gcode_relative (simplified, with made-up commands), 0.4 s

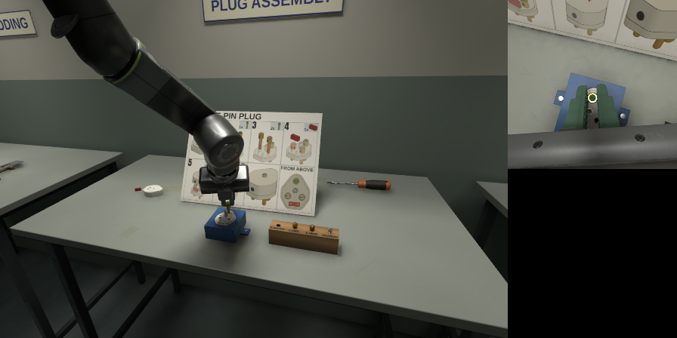R 656 -97 79, 45 21 -87, 42 -91 0, 10. Base. Camera 130 -383 417, 86 34 -39, 36 -93 -3

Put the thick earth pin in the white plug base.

G91 G1 X0.0 Y0.0 Z-10.0 A0.0 B0.0 C0.0 S0.0
